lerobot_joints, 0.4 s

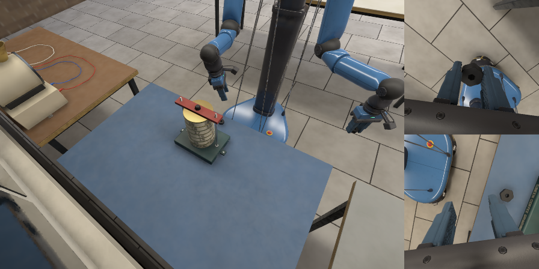R joints -15 12 94 18 -109 84, 465 -49 134, -13 27 -96, 90 43 0, 50. L joints 51 4 96 0 -100 162, 320 516 82, 0 0 -100, 55 -83 0, 31. Torso joints 738. Base. Camera 1089 318 800, -44 -39 -81, -58 81 -8
{"right_j1.pos": -14.5, "right_j2.pos": 11.8, "right_j3.pos": 94.4, "right_j4.pos": 17.8, "right_j5.pos": -108.6, "right_j6.pos": 84.2, "right_grip.pos": 53, "left_j1.pos": 51.3, "left_j2.pos": 4.3, "left_j3.pos": 96.3, "left_j4.pos": -0.1, "left_j5.pos": -100.5, "left_j6.pos": 162.1, "left_grip.pos": 33, "t1.pos": 738.2, "forward.pos": 0.0, "left.pos": 0.0, "turn_left.pos": 0.0}

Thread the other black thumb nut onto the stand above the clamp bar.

{"right_j1.pos": -20.3, "right_j2.pos": 21.0, "right_j3.pos": 75.3, "right_j4.pos": 5.4, "right_j5.pos": -100.1, "right_j6.pos": 53.0, "right_grip.pos": 53, "left_j1.pos": 51.3, "left_j2.pos": 4.3, "left_j3.pos": 96.3, "left_j4.pos": -0.1, "left_j5.pos": -100.5, "left_j6.pos": 162.1, "left_grip.pos": 0, "t1.pos": 738.3, "forward.pos": 0.3, "left.pos": -0.3, "turn_left.pos": 0.0}
